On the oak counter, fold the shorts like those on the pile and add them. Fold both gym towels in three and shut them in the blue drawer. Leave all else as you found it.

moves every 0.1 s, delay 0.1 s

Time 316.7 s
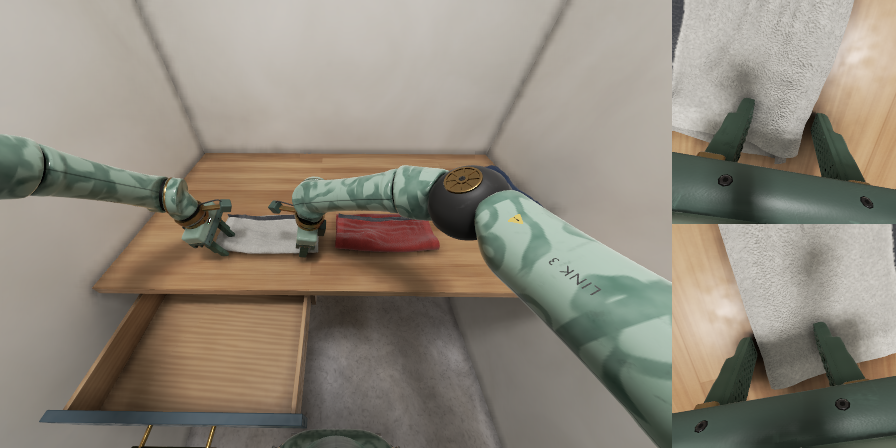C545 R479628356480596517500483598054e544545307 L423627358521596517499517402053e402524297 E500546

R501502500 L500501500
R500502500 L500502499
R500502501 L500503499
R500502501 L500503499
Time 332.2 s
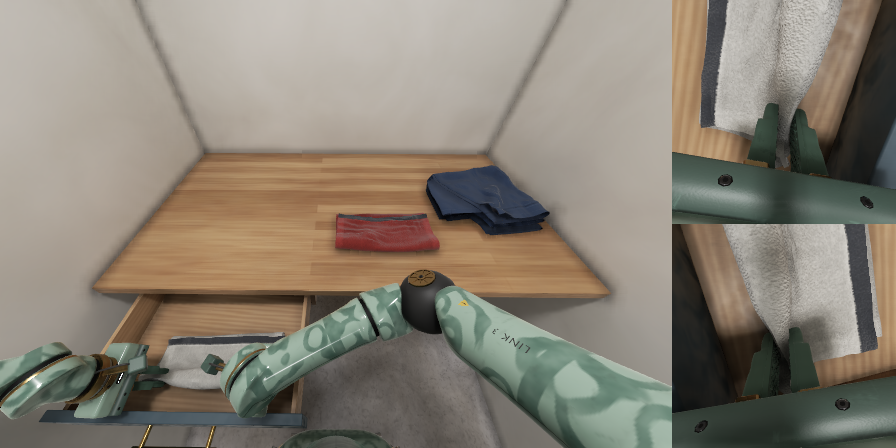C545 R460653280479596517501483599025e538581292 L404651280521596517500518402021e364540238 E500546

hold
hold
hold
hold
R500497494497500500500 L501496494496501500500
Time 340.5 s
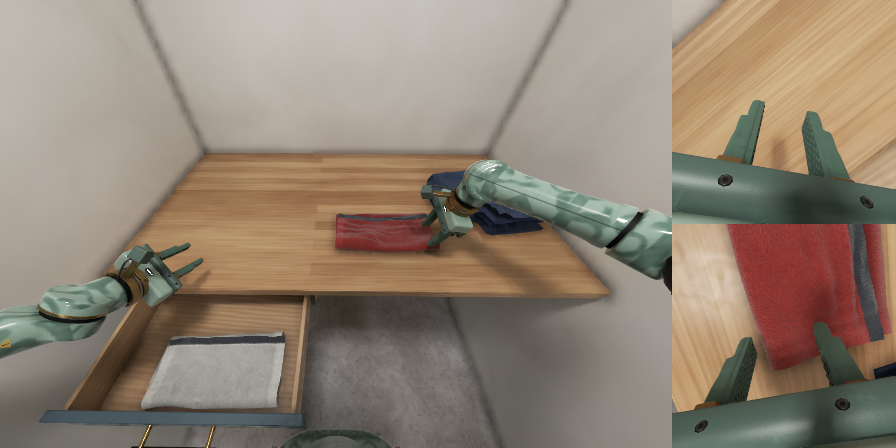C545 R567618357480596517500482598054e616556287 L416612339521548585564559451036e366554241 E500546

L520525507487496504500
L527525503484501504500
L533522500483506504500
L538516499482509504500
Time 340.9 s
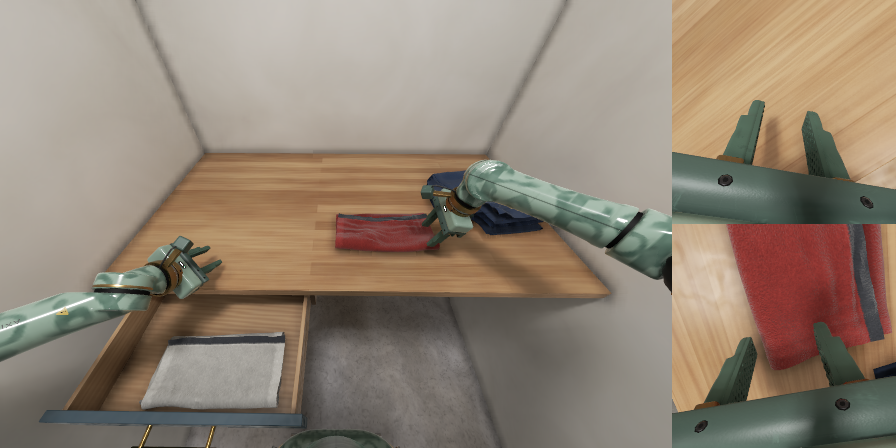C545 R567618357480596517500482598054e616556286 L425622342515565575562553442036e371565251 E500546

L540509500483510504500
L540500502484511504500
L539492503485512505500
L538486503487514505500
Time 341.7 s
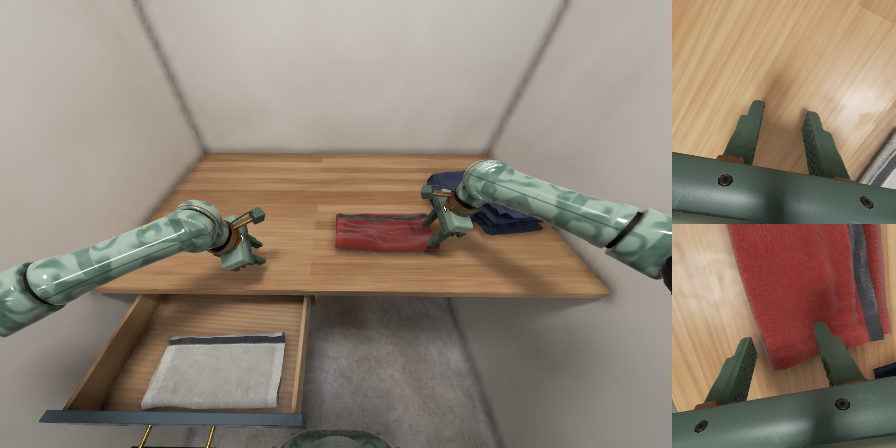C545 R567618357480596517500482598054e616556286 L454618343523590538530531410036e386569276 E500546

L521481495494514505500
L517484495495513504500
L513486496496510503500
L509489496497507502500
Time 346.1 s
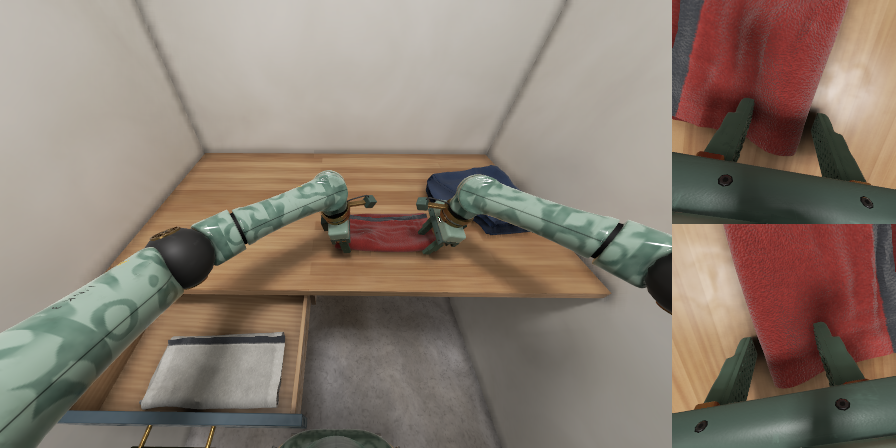C545 R566627357479596517500483598054e614560286 L510625360521596517500517401054e443569303 E500546

hold
hold
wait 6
R499500500 L500501499
R499501500 L500502499
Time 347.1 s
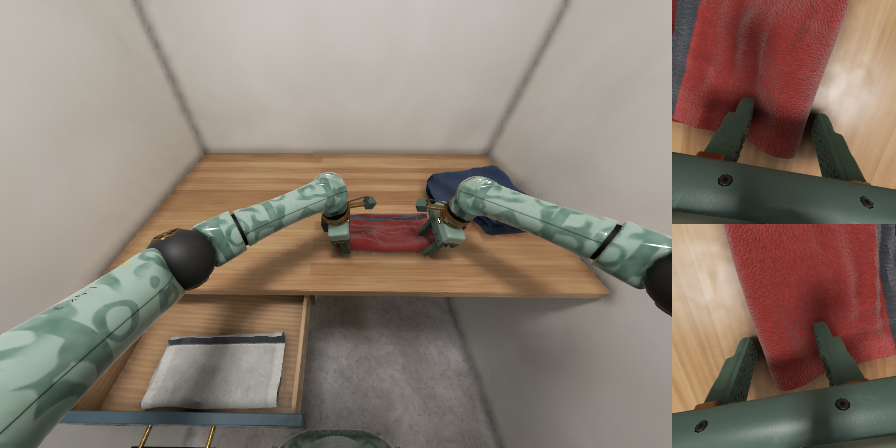C545 R566628357479596517500482598054e614561286 L510626360521596517500517401054e444570303 E500546

R500502500 L500503499
R501502501 L500503500
R500502501 L500503500
R500502501 L500503499
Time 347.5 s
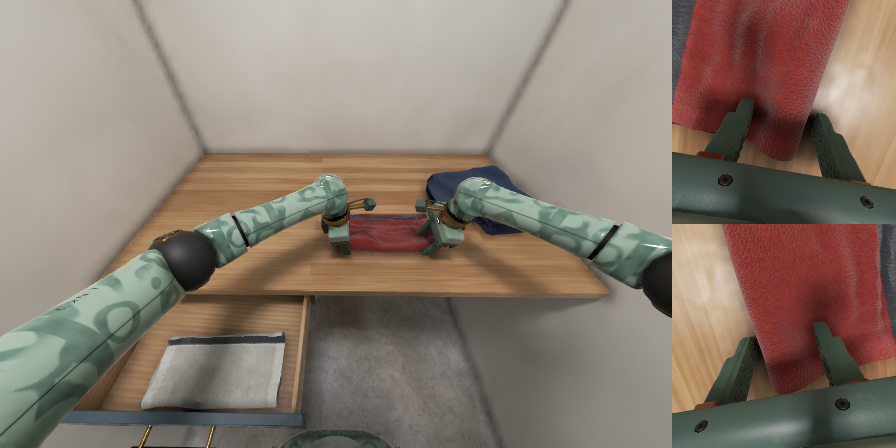C545 R566629357479596517500482598054e614561287 L510628360521596517500517401054e444570303 E500546

R500503500 L500502499
R500503500
R499503501 L500503499
hold
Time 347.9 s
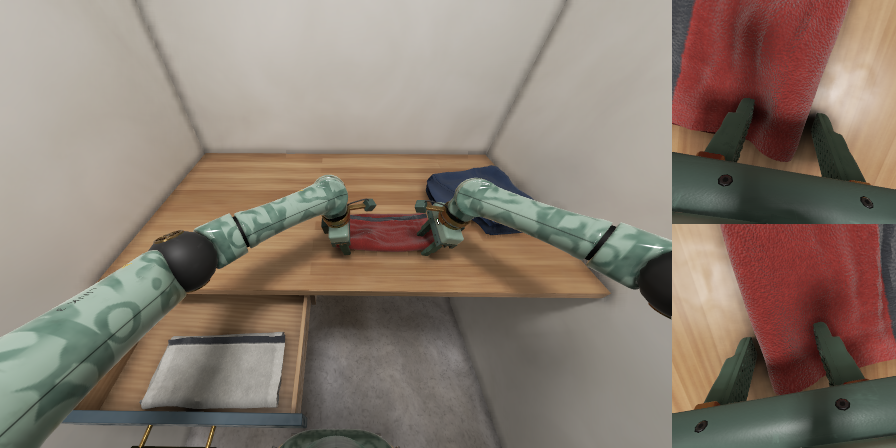C545 R567630358480596517500483598054e613561287 L510628360521596517500518402054e444571303 E500546

hold
hold
R500502500
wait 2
R499502501500501500497 L500503500500500500497
R499502501500501500496
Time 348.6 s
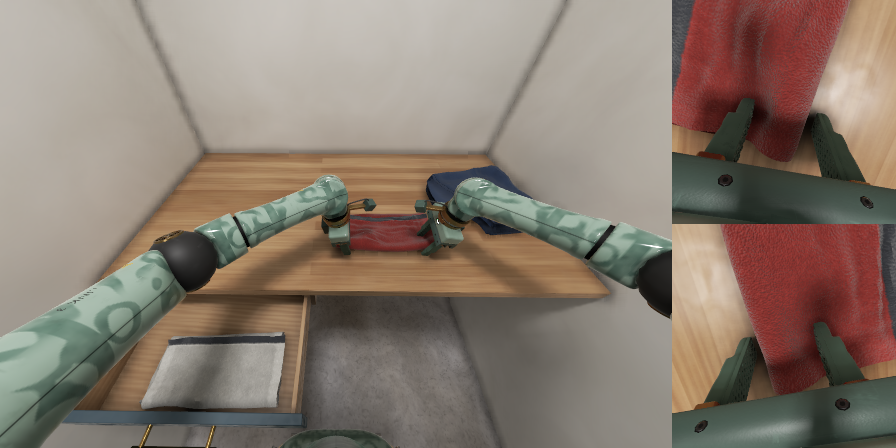C545 R567630358480596517500483599054e613561287 L510628360521596517500517402052e444571303 E500546

R500502502501500500497 L500502502500500500497
R500502502
R500502503500500500497 L500502503500500500497
hold
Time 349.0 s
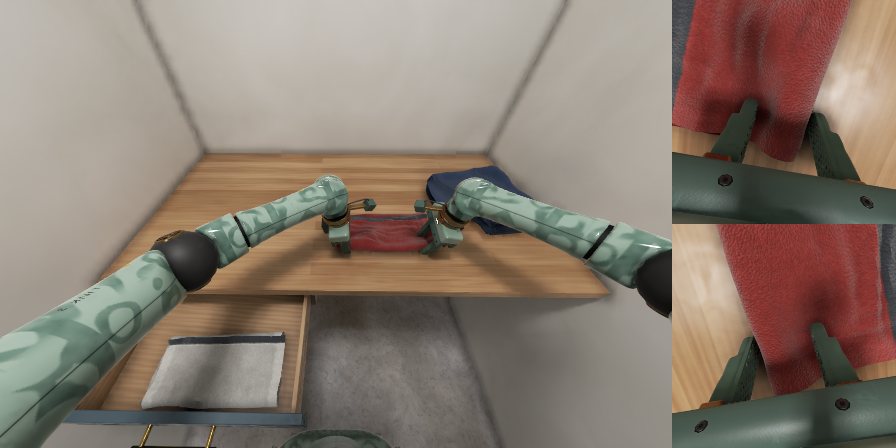C545 R567630358480596517501483598045e613562288 L510628360521596517500517402045e445570303 E500546

R500502503500500500497 L500502503500500499497
R500501503
R500501503501500500497 L500502502500500500497
R500501503 L499503503
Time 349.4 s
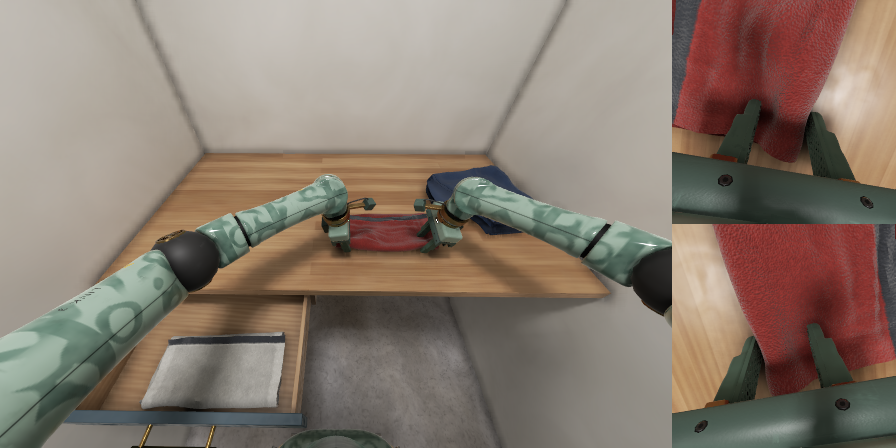C545 R566630359480597517501483599040e612562288 L510628361522596517500518402039e445570303 E500546

R500501502500500500497 L499503502500500500497
R500502502
R500502501500500500497 L499502500500500500497
hold
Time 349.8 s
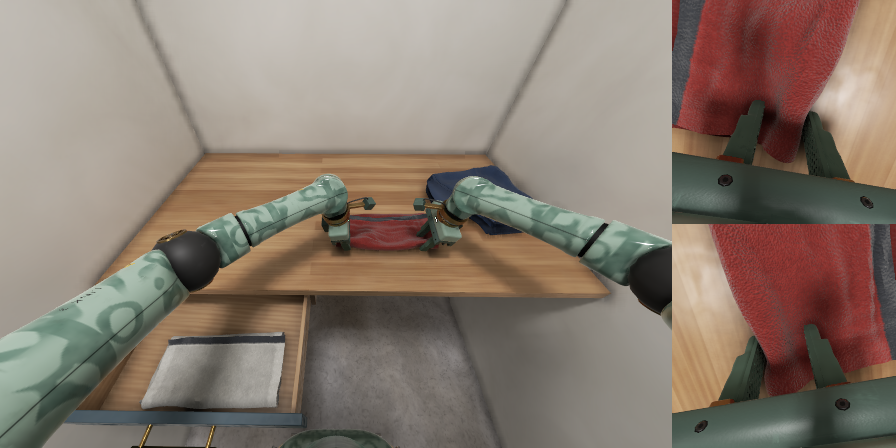C545 R566630360480596517501483598035e611562289 L510628362522596518499518402033e445570303 E500546

R500502500500500500497 L499503500499500501497
hold
R500502500500500500497 L499503499499500500497
R500503500
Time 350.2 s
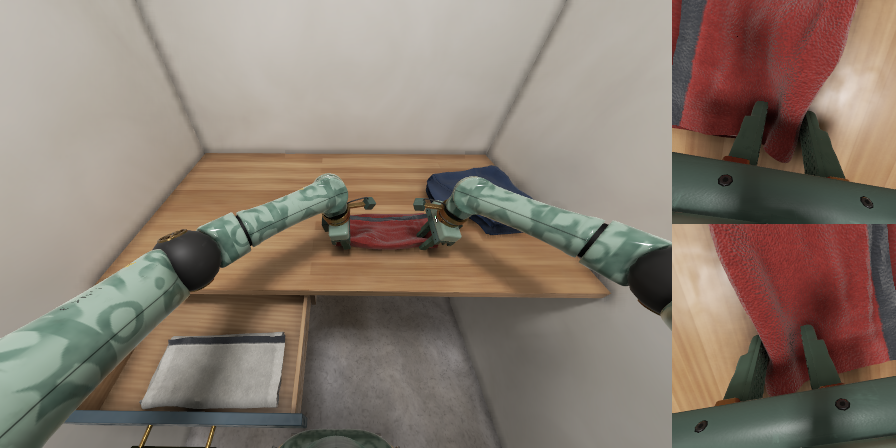C545 R566630360480596518500482598032e611562289 L510628362521596518499518402031e446570303 E500546

R500503499499500500497 L499504499499500500497
hold
R500503499499500500497 L500504499499500500497
hold
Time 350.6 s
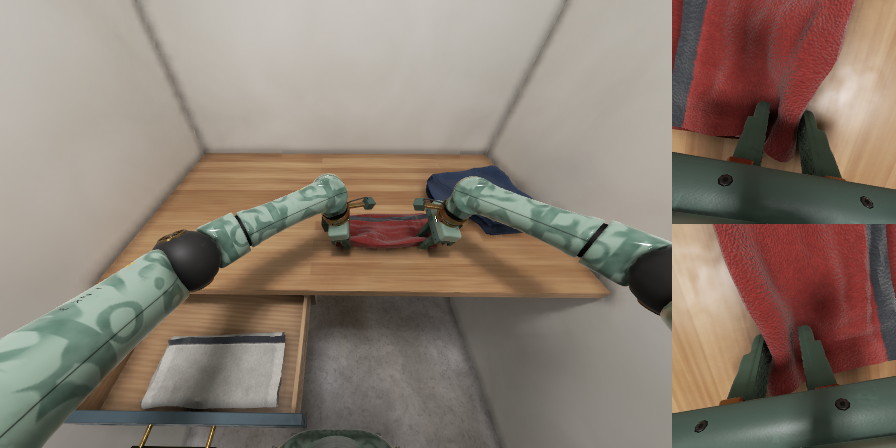C545 R566630360480596518500482598025e611562289 L510628362522596518499518402025e446570303 E500546

R500503499499500500497 L499504499
R500503499499500500495 L499504499499500501495
R500503498499500500495
R500504498499500500495 L499504499499499500495
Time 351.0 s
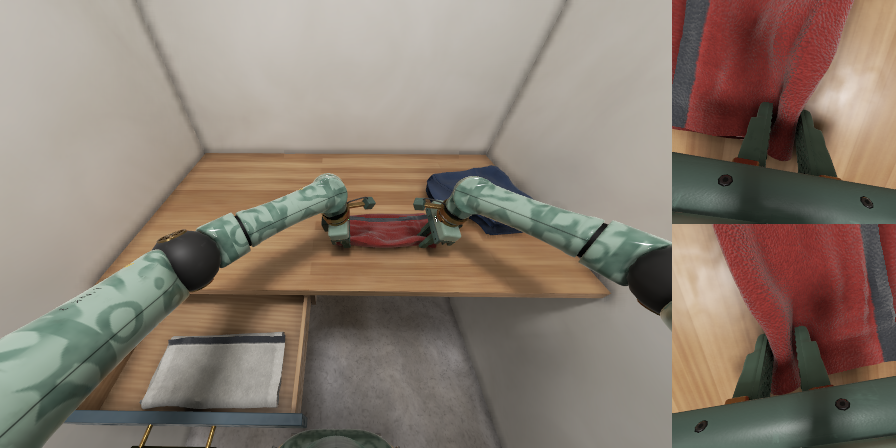C545 R566630361479596518500482598020e612562288 L510628362521596518499518402022e446570303 E500546

R501504498499500500495
R501504499499500500495 L499504498499500501495
hold
R501504498499500500495
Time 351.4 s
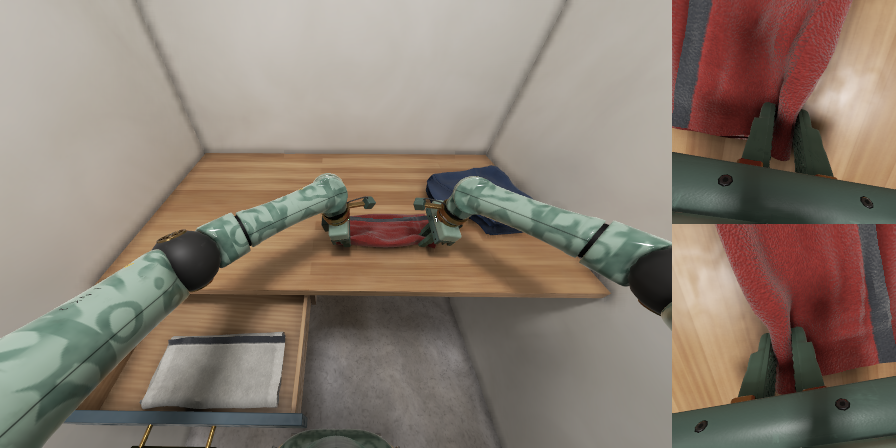C545 R566630361479596518501481598015e612562288 L511628362521596518500519402018e446570303 E500546

L499505499499500500500
L499505499499500500495
hold
R501504498498500499496 L499505499499500501504
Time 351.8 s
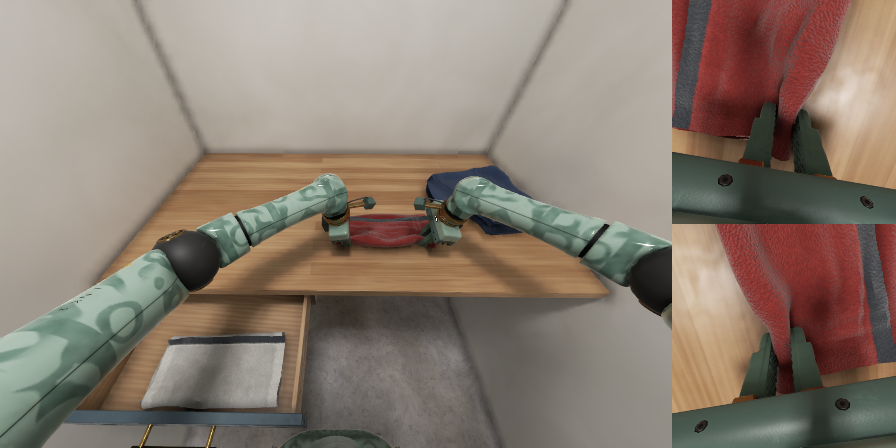C545 R566630361479596518501481598014e612562288 L511628362522596518499519402017e446570303 E500546

R501504498498500499504
hold
hold
R501494499500500500500 L499495498
R500484500502500500500 L500484497501500501500
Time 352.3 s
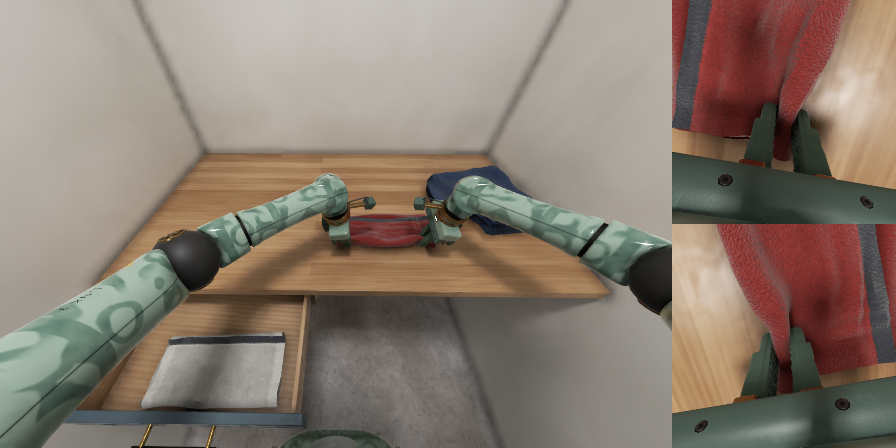C545 R566629360479596518500482598013e612562288 L511628362521596518499519402016e445570303 E500546

R500476501503500500504 L499477498502500501504
R499473501503500499500 L499473498502500500500
R499471500503500500500 L499471499503500500504
R500470499503500500500 L499471499504500500500
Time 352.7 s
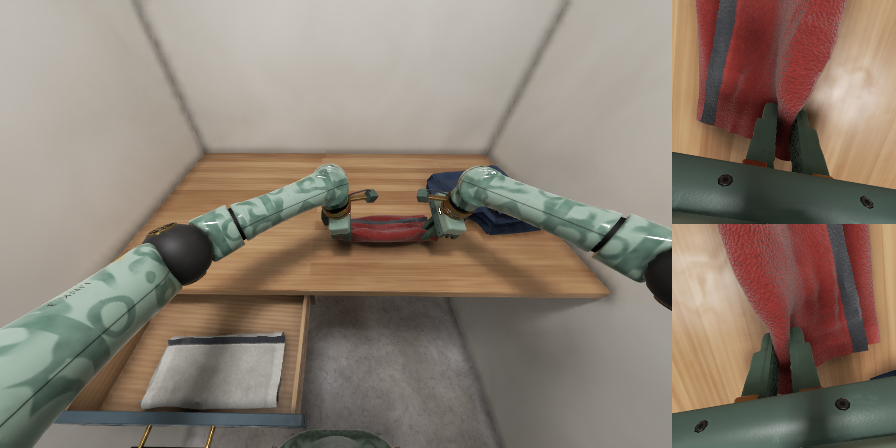C545 R566620361480596522500478598012e615557287 L510618361521596521499521402013e442566305 E500546

R500469498504500500500 L499469498504500500500
R498468497504500500500 L499468497504500500500
R496467495504500500500 L496466497504500500500
R493465493504500500500 L493465494504500500500
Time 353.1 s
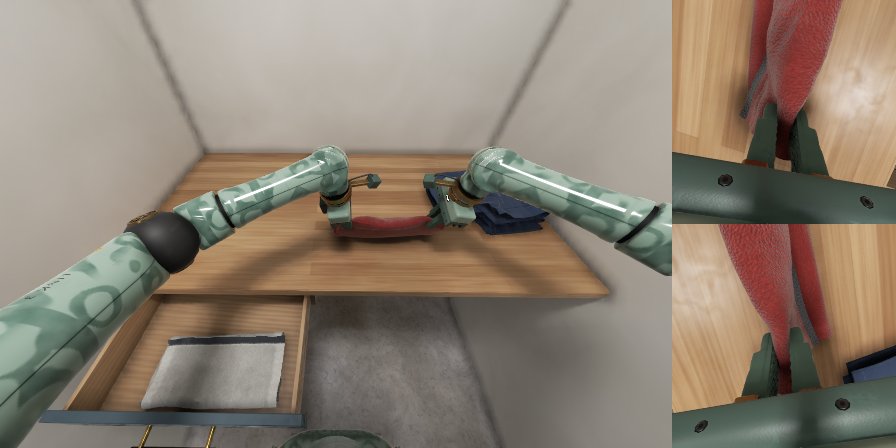C545 R566607360480594527500473596012e618552285 L510605360521594527499527404013e437561306 E500546

R487466490504500500500 L487466491504499500500
R480470487504500500500 L481469488504500500500
R475481487 L475481487
R471491487501500500500 L471491487
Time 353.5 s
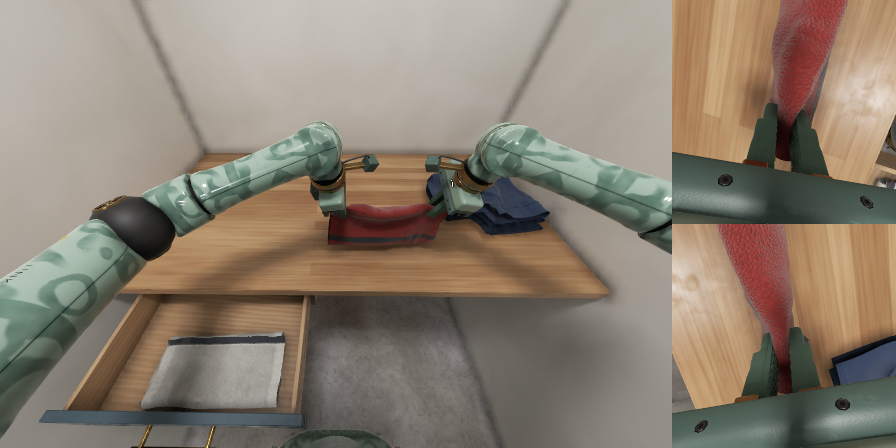C545 R561595357480593532501468595012e619548285 L505593357521592532500533405013e430556307 E500546

R465498487 L465498487
R460499487 L459499487
R454498487e479495519 L453499487
R450498487 L449499487
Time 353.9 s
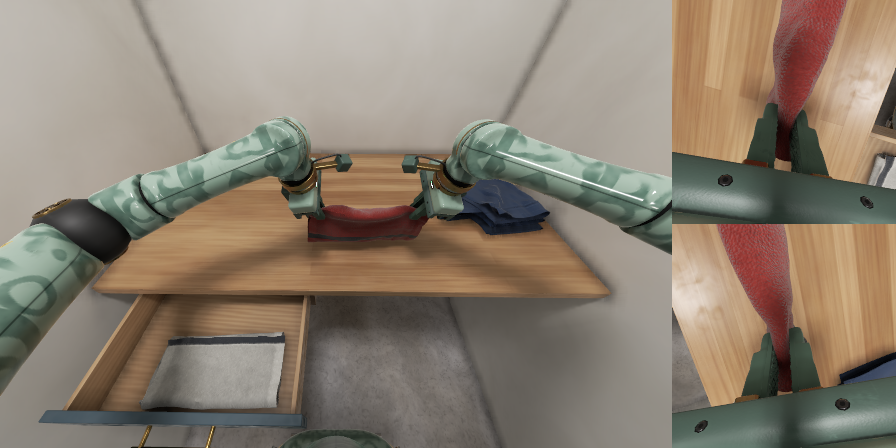C545 R544592351480592533501467594012e612546291 L489590351521592532499533406013e411556301 E500546

R447499486 L446499487
R446500486 L446500486500500501500
R447499484 L446499485
R449499483 L447500483
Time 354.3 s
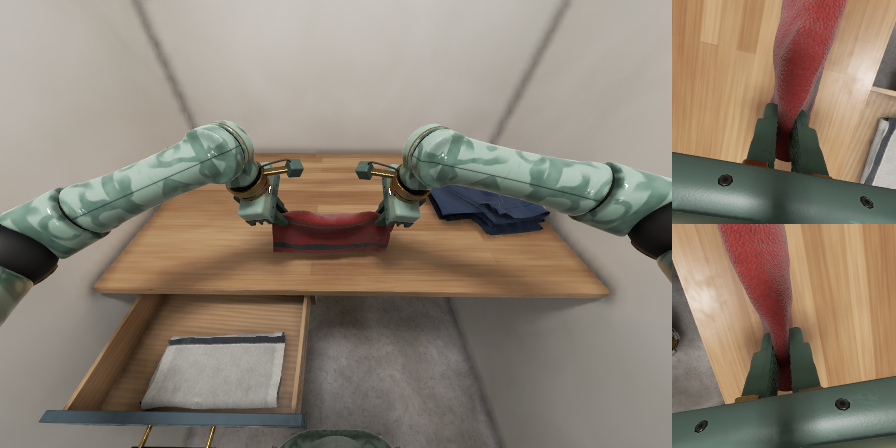C545 R525592346480592533501467594012e602545299 L469590346521592532499533406013e397555293 E500546

R450499481 L449500481
R451500481 L451500481
R452500481 L452499480
R453500479 L453499480
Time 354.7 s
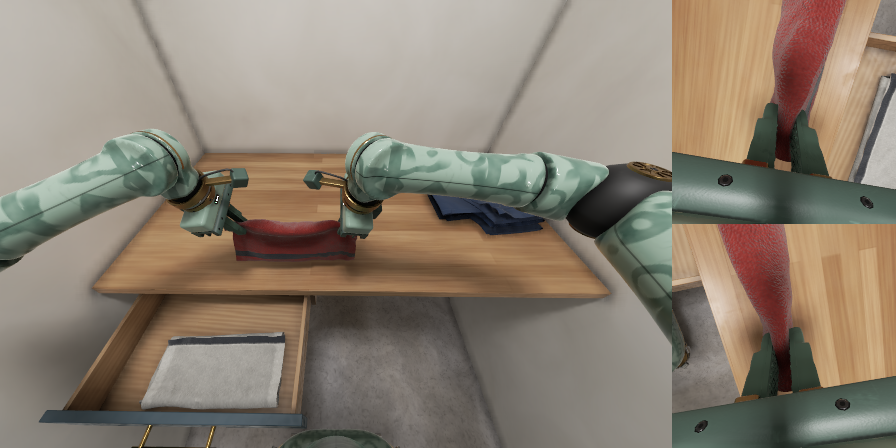C545 R501592338480592533501467594012e581543307 L445590338521592532499533406013e377553272 E500546

R455499479 L455500479
R458500478 L457500478
R462500477 L461500477
R465500476 L465499477
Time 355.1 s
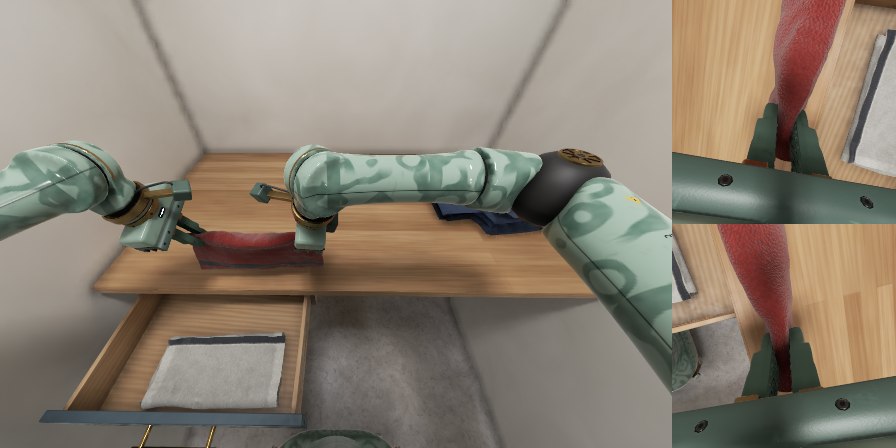C545 R484592330480592533501467594012e568541309 L429590330521592532499533406013e370549259 E500546

R469501475 L469500476
R473501474500500500500 L473501474
R475503472499500500500 L475503471
R477506470 L477505469499500500500
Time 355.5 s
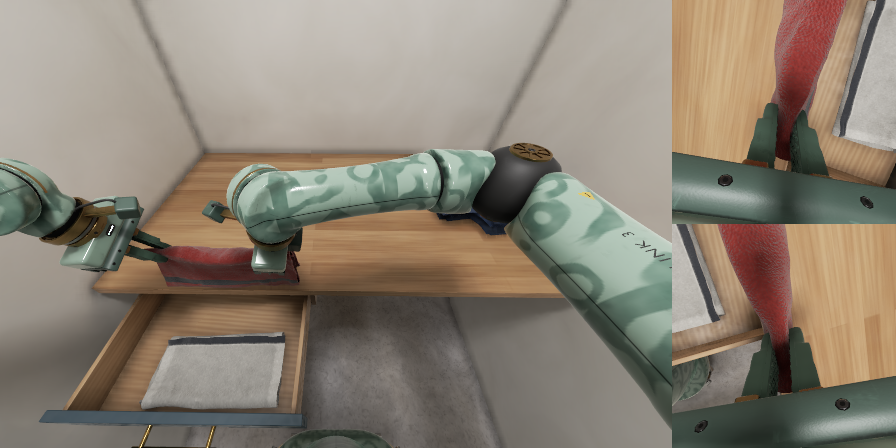C545 R471593320480592533501466594012e554539309 L415590320521592532499533406013e365541241 E500546

R480510470 L479509470
R483511473 L483511474499499500500
R488513479499500500500 L488512479
R493514484 L492513484499500500500
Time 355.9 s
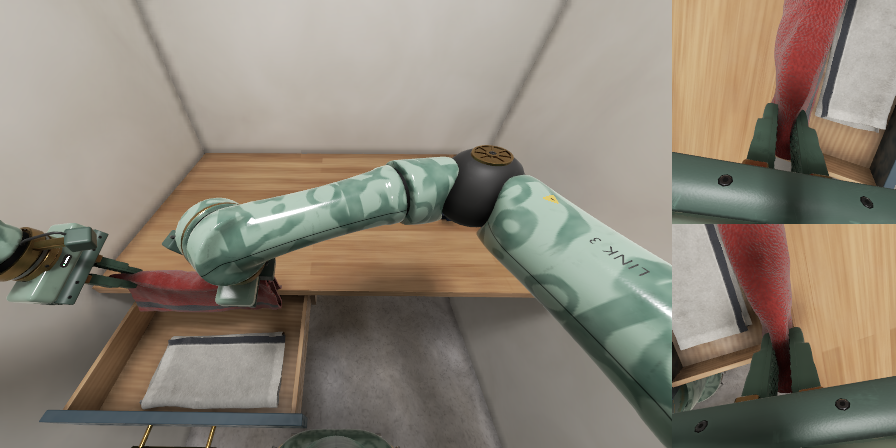C545 R461597307480593532501467595012e541540307 L406595307521593531500532405013e365530224 E500546

R497517488 L496518487
R498521490 L498522490
R499525492e498520498 L499525492
R500526494 L499525494
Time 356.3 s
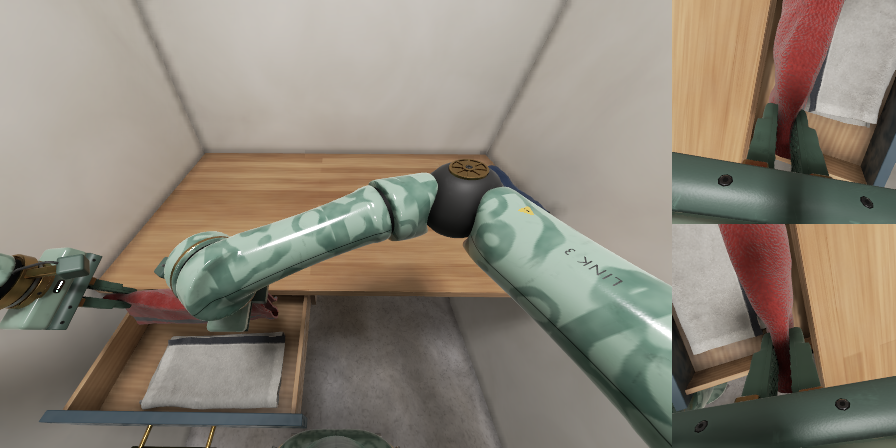C545 R459604302480593531501468595012e539544306 L404601302521593531500531405013e365528222 E500546

R500517497 L500516496
hold
R501500499
hold
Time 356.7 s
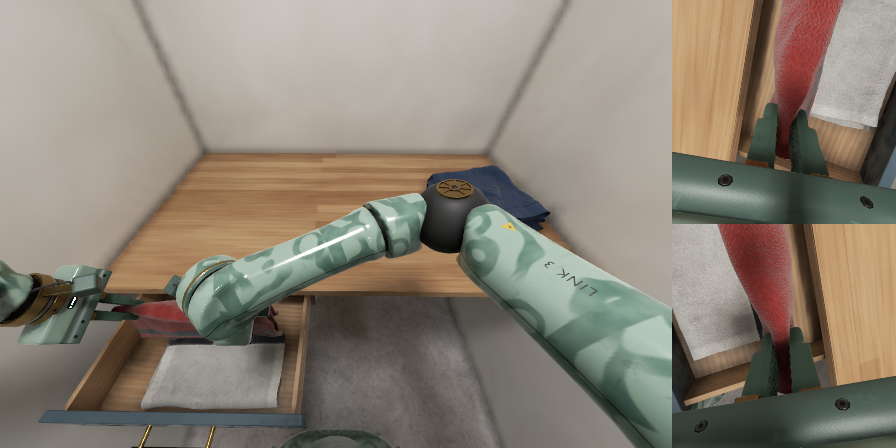C545 R459611301480593531501468595012e539549305 L404608300521593531500531405013e365529223 E500546

hold
R500499500
hold
hold
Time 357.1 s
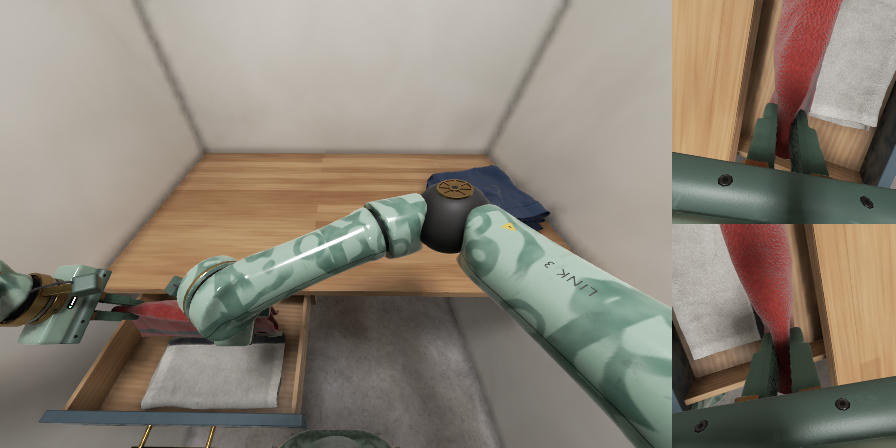C545 R459611301480593531501468595012e539549305 L404608301521593531500531405013e365529223 E500546

L500500500
hold
hold
hold
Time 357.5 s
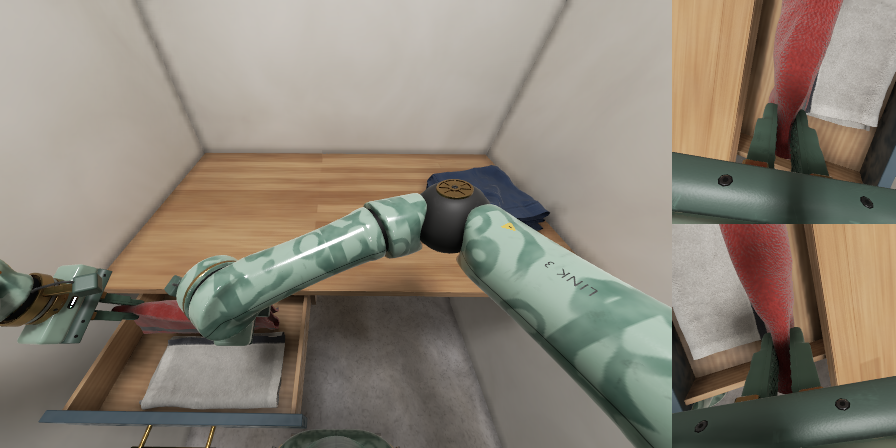C545 R459611301480593531501468595012e539549305 L404608301521593531500531405013e365529223 E500546

hold
hold
hold
hold
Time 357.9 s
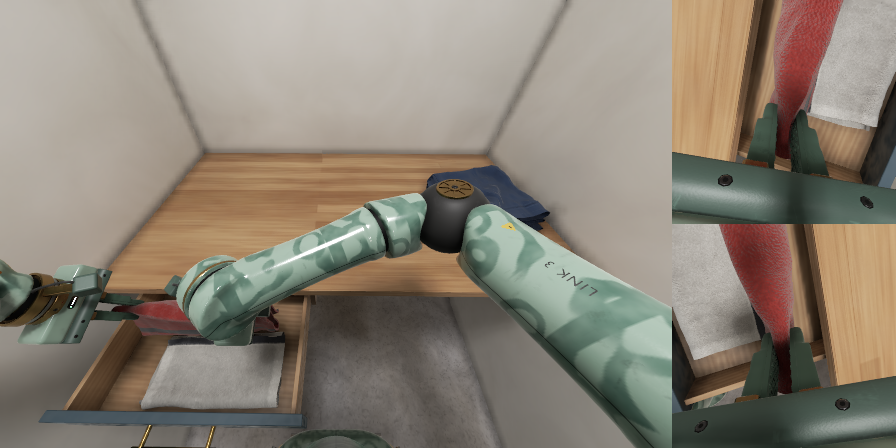C545 R459611301480593531501468595012e539549305 L404608301521593531500531405013e365529223 E500546

hold
hold
hold
R501505501 L501505502
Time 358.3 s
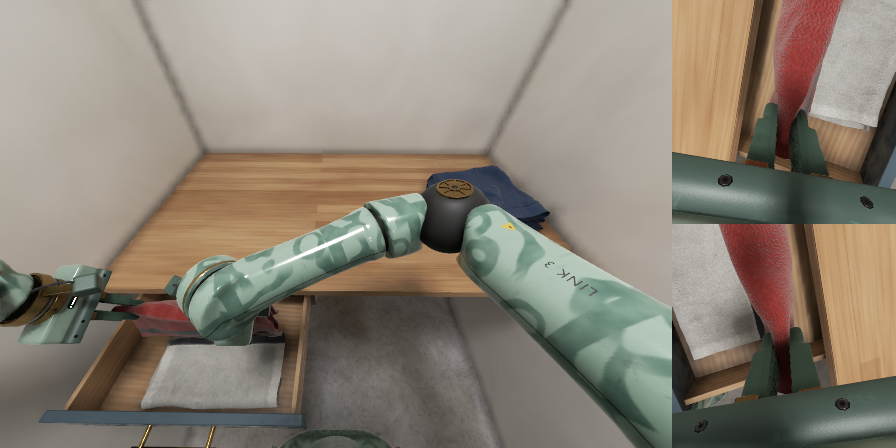C545 R459611301480593531501468595012e539549305 L404608301521593531500531405013e365529223 E500546

R501510503501500500500 L502512505501500500500
R501514504 L502516505502500500500
R501515503502500501500 L501517504503499500500
R501518500502500501500 L500519501
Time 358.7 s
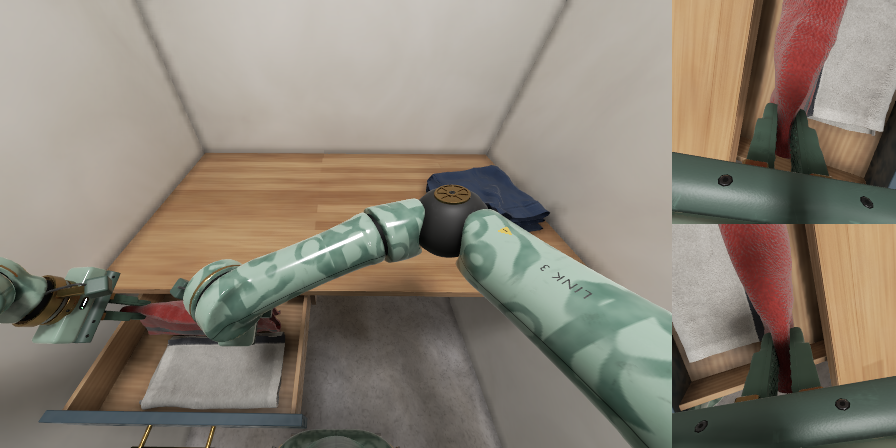C545 R460616302480593532501467595012e539553304 L404614302521592532499533406013e364532226 E500546

R500520497503499500500 L500521498502500501500
R500523494503499500500 L500522494503500501500
R500524489503500500500 L499524489503500500500
R500525486501501500500 L500525485
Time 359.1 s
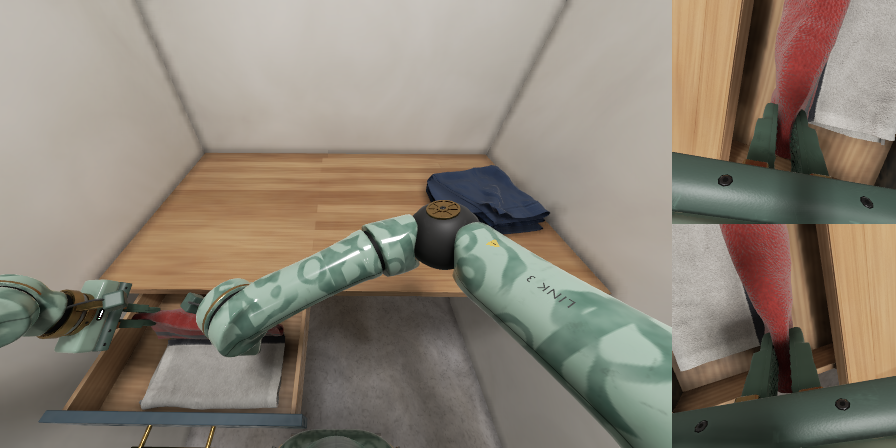C545 R460625300479591535500464593012e538559303 L404623301520591535500536407013e364534228 E500546

R500525484499500500500 L500525483499500500500
R501524483498500500500 L500524482497499500500
R501523482497500500500 L500522482497499500500
R500520482495500500500 L500520482496500500500
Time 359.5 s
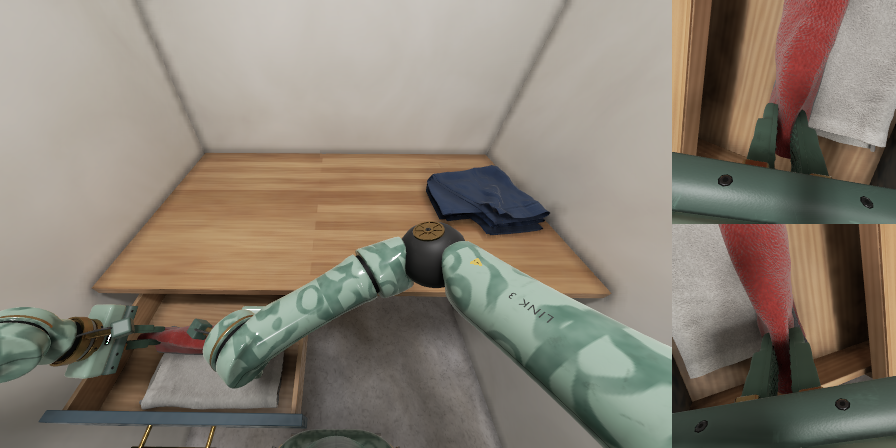C545 R460635294480592534500465594012e536566300 L404634294521592534500535406013e364536229 E500546

R500519482494500500500 L500519482494500500500
R500516484494500501500 L500517483493500500500
R500514485493500501500 L500514485493500501500
R501512486493500500500 L500511486493500501500
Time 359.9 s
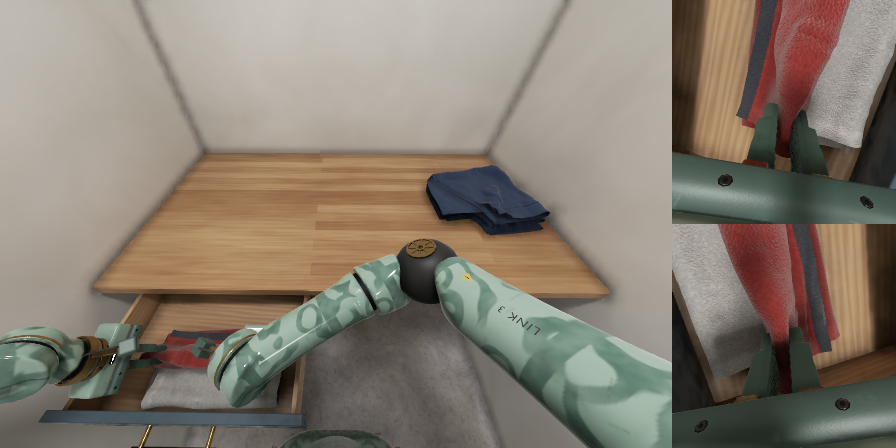C545 R459643287479594527500473596012e536571297 L404642287521594527500527404013e364538231 E500546

R501510487493500500500 L500510487492500500500
R500506492495500500500 L500506492
L500501497498500500500
L500499499500500500504
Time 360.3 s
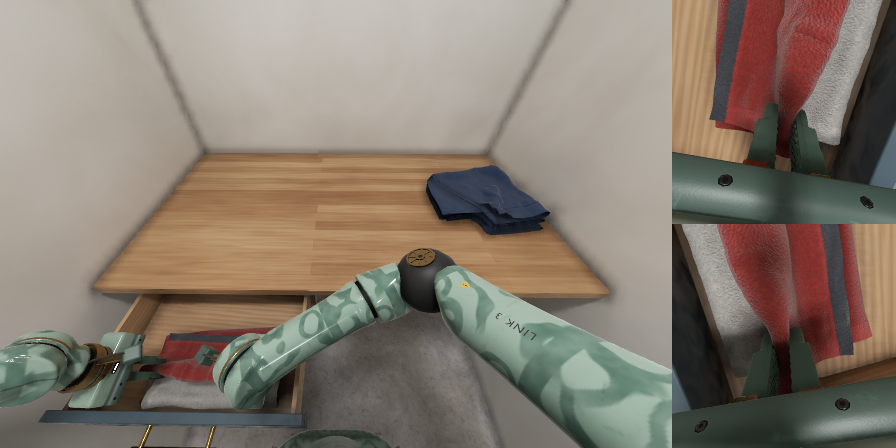C545 R459647283479596519500481598012e536573296 L404645283521596519500519402012e364540232 E500546

hold
hold
L500500500500500500504
hold
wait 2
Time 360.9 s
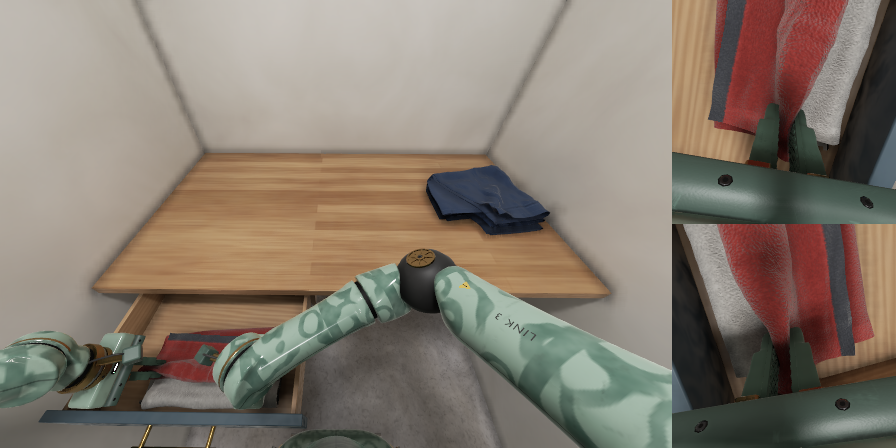C545 R459647283479596519500481598012e536573296 L404645283521596519499519402010e364540232 E500546

R500500496499500500500 L500500498499500500500
R500500492498500500500 L500500495497500500500
R500500491497500500500 L501500494
R501500492497500500500 L501500494497499500500
R501500495
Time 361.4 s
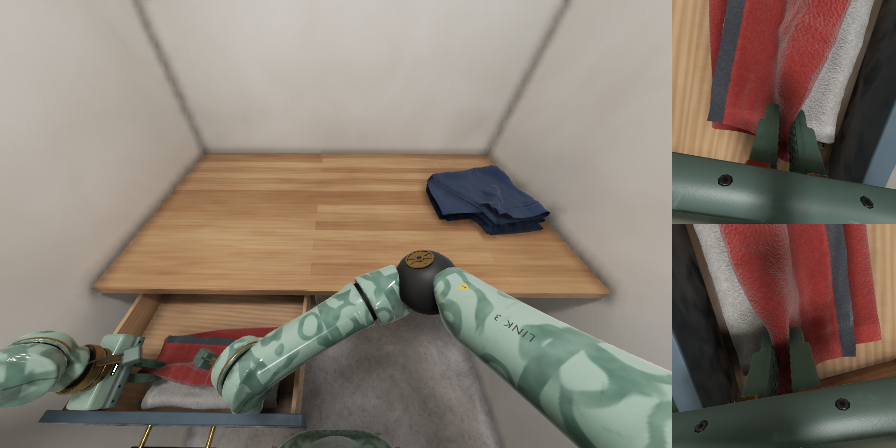C545 R459647280479597516500484599012e536574296 L404645281521596516500517401010e364540232 E500546

R500500498 L500500498
hold
hold
R501499501500500500524 L500498498500501501525
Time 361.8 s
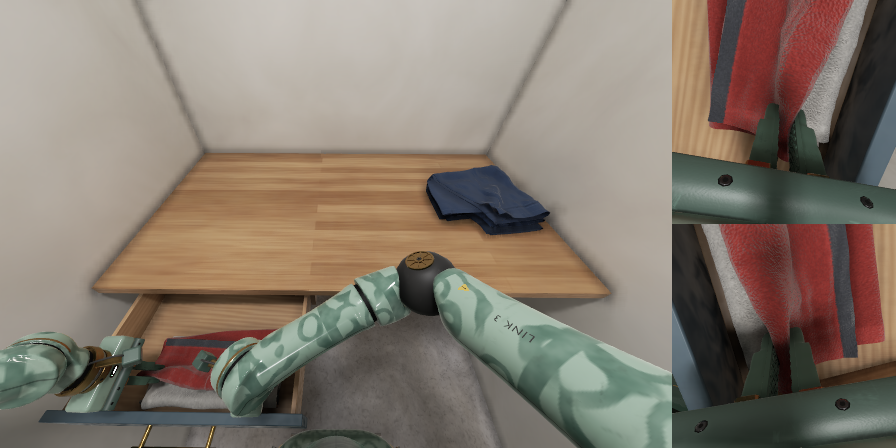C545 R459647279479597515500485599012e536574296 L404645281521597515500515401010e364540232 E500546

L499498496
R501499501 L499498496
L500499498
hold
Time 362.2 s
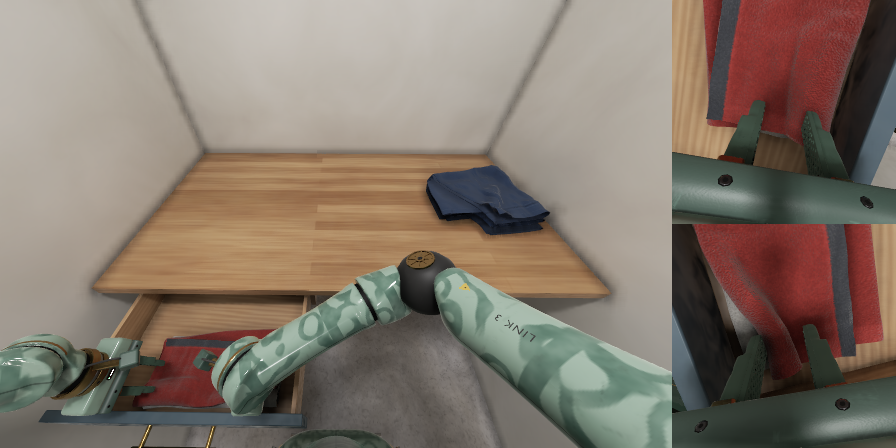C545 R460647279479597515500485599036e536574296 L404645280520597515499515401035e364539231 E500546

hold
R500496494497500500500 L500497495498500499500
R500492489494500500500 L501493489495500499500
R500486488493500500500 L501488488493500499500
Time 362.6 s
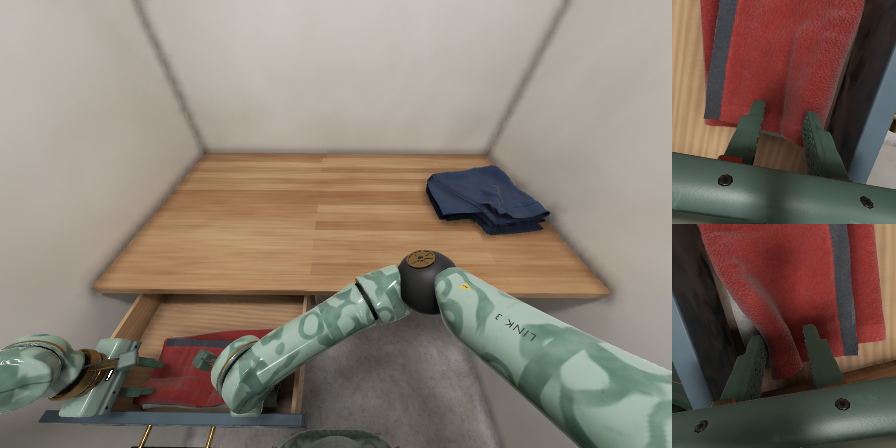C545 R460645277479597511500489599036e537573296 L404644278521597512499512401035e364537230 E500546

R501482491494500500500 L500483491493500500500e500492491
R501478496 L500478496e501492488
R500476500 L501475501e501489488
R500475503501500500500 L501474503501500500500
